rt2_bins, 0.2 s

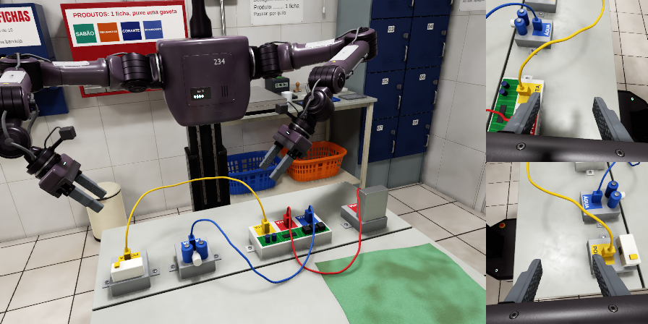R 452 -344 161, 2 64 -77, 100 0 3, 63. L 445 80 158, 2 -67 -75, -100 -2 0, 65. Base. Camera 1199 -199 520, -89 24 -39, 28 96 -5

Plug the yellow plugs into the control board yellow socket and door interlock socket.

0 115 127 143 115 127 129 93 114 128 143 142 128 128 93 128 128 128
